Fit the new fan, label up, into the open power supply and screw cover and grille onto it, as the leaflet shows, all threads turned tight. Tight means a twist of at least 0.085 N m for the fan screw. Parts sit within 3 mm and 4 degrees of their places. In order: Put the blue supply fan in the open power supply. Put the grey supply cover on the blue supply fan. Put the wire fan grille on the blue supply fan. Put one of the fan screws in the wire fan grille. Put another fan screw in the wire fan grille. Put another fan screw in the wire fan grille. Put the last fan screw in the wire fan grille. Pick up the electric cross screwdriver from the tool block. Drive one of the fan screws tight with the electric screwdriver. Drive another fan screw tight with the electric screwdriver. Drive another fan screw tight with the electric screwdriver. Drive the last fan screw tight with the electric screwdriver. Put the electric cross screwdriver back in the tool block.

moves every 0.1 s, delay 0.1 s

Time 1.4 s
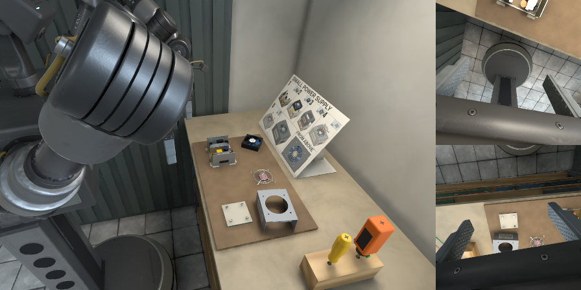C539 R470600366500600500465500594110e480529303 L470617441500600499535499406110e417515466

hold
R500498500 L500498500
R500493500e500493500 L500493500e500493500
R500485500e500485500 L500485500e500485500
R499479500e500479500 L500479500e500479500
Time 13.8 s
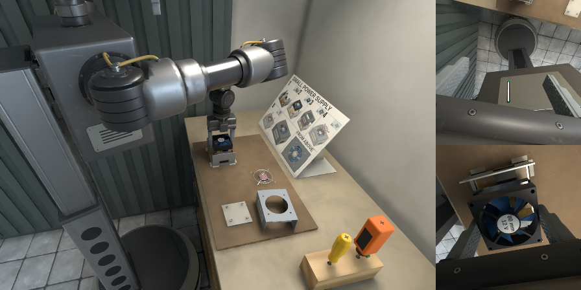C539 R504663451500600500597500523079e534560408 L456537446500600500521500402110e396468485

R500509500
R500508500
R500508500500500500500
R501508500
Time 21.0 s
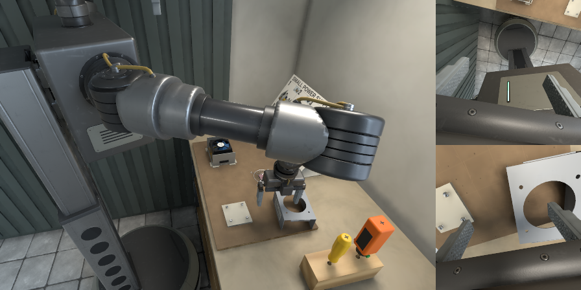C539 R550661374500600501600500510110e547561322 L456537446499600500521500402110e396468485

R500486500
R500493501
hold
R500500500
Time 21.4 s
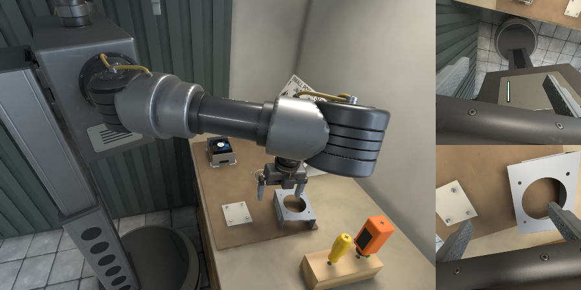C539 R550656374500600500600500510110e547557320 L456537446499600500521500402110e396468485

hold
R505500500
R514500501500501500500
R523500502500502500500
R528500502500503500500
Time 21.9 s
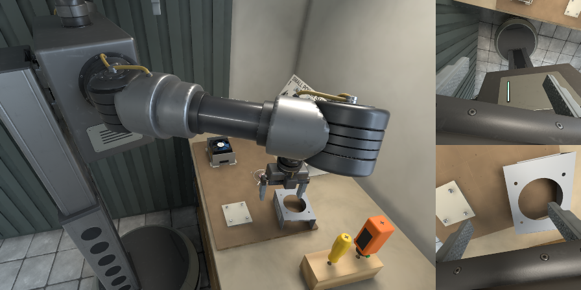C539 R553656374500600500600500509110e547557321 L456537446500600500521500402110e396468485

R528500502e503495509
R523500502500502500500e503495509
R515499502e502498505
hold
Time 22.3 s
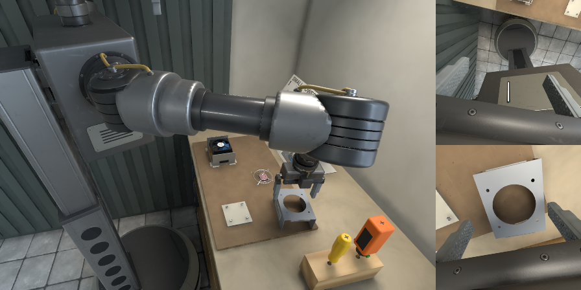C539 R564656375499600500600501506110e548556324 L456537446499600500521500402110e396468485

hold
hold
R500511499
R500521499499500499500
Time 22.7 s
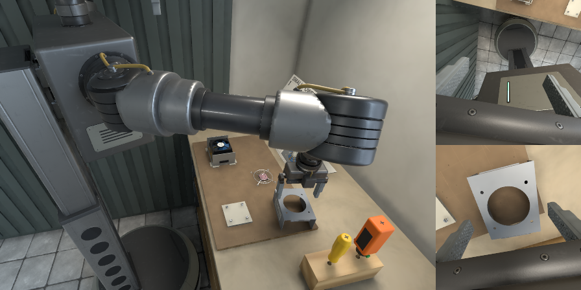C539 R565656375500600500600500505110e548556325 L456537446499600500521500402110e396468485

R500527500
R500527500
R500525500
R499520500
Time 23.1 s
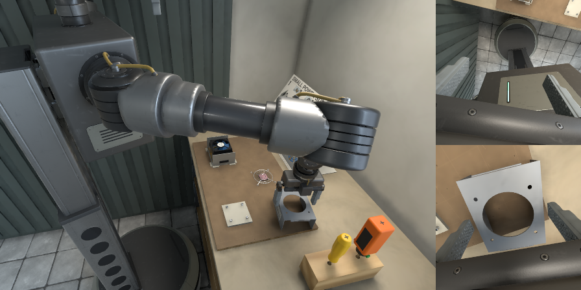C539 R565666375500600499600500505110e549562327 L456537446499600500521500402110e396468485

R499511500
hold
hold
R500499500500500500485
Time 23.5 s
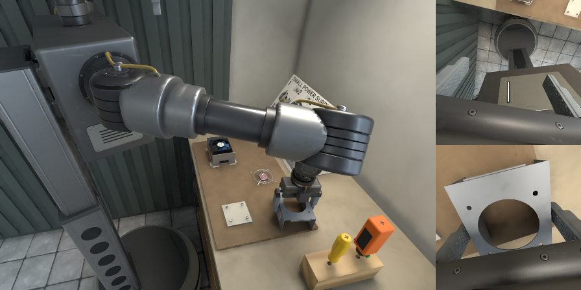C539 R565672375500600499600500505110e549565329 L456537446499600500521500402110e396468485

hold
hold
R500500500
hold
R500500500500500500492
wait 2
R500490501
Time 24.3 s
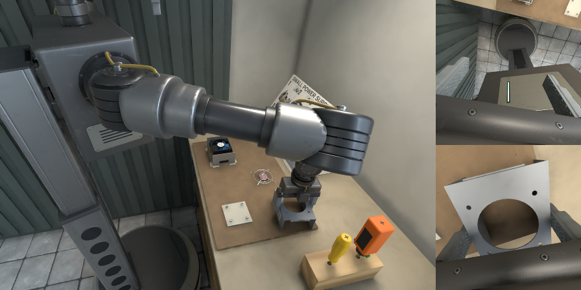C539 R565671375500600499600500505101e549565329 L456537446499600500521500402110e396468485

R498481503
R493476510
R485477518
R477481529
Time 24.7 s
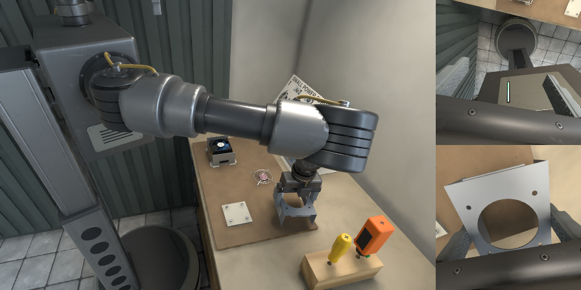C539 R564665376500600500600500505101e549562328 L456537446499600500521500402110e396468485

R471487538e507493529
R468490543e507494537
R468491543e505496540
R467490543e505497540
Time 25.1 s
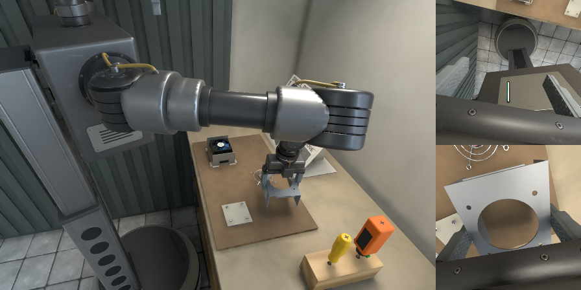C539 R553659391501600499600499505101e551559339 L456537446499600500521500402110e396468485

R467490542e502499542
R467490542e500497545
R467491542e497495548
R467492542
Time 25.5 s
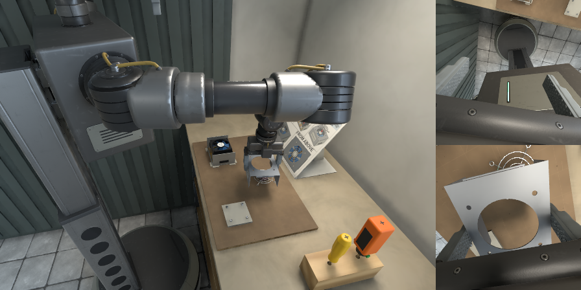C539 R539655408500600500600500505101e552558357 L456537446499600500521500402110e396468485

R467494543500498501500
R466497543500495502500
R467499542500493502500
R467500542500493502500
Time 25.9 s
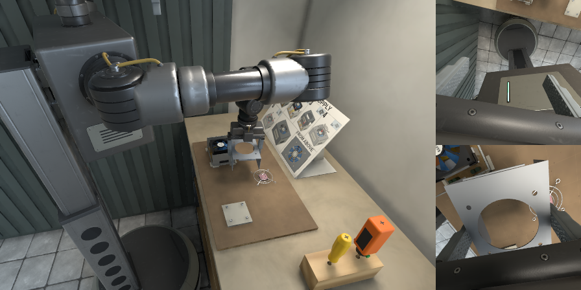C539 R525653426499600499600501508101e549558378 L456537446499600500521500402110e396468485

R467501541500493502500
R471501537500493502500
R475501532500494502500
R481501524501496502500
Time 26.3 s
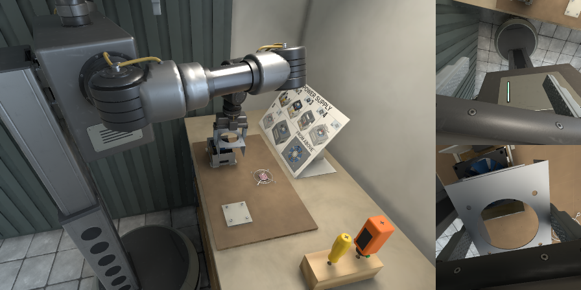C539 R511654443496600498598504519101e541560396 L456537446499600500521500402110e396468485

R486500516501497501500
R493500508
hold
hold
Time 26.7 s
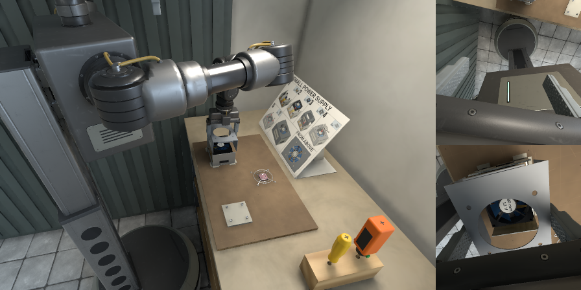C539 R505654450495600498597505523101e537561404 L456537446499600500521500402110e396468485

hold
R501500500
R501502500
R500503500499500500500
R500503500
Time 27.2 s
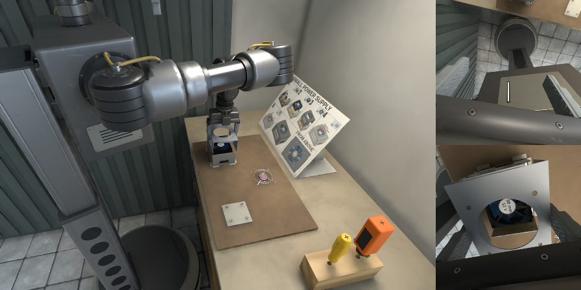C539 R505655451495600499597505523101e537561404 L456537446499600500521500402110e396468485

R499503500
R498502500
R498502499
R499503499
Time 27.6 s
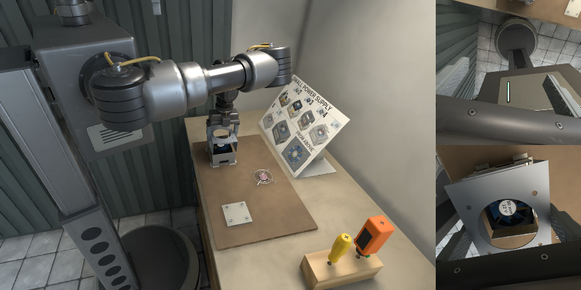C539 R505656451495600498597505523101e536562404 L456537446499600500521500402110e396468485

R500504500501500499500
R500504500501500498500
R500502500
hold
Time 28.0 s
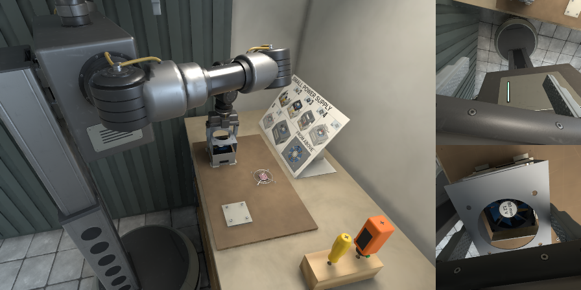C539 R505658450496600499597504523101e536563405 L456537446499600500521500402110e396468485

hold
R500508500500500497500
R500517499501500496500e495508507
R500522499501500496500
